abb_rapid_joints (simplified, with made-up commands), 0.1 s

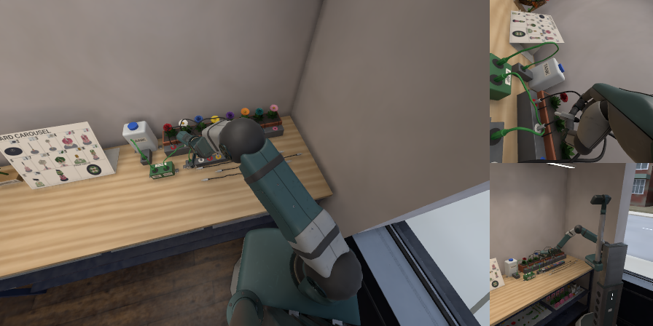R joints -50 56 88 -29 -23, 530 568 197, 49 23 -84, 31 86 41, 2, tips 17 34 106, 19 57 107, 6 45 63. Torso joints 775. Base. Head 10 57. Camera 9 185 893, 53 9 -84, 17 -99 0
MoveAbsJ [-50.3,56.2,88.1,-29.4,-22.7], v10, fine, tool0;
g_MoveTo 1.6;
Set_thumb [17.5,34.2,106.1];
Set_index [18.6,56.5,107.4];
Set_middle [6.4,45.0,62.9];
Set_torso [775.1];
Set_base [0.0,0.0,0.0];
Set_head [9.8,57.2];

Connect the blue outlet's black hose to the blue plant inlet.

MoveAbsJ [-48.6,58.1,84.6,-29.4,-36.9], v200, fine, tool0;
g_MoveTo 0.5;
Set_thumb [18.9,48.7,98.9];
Set_index [21.4,43.5,99.7];
Set_middle [6.4,44.3,63.7];
Set_base [-0.1,0.0,0.0];
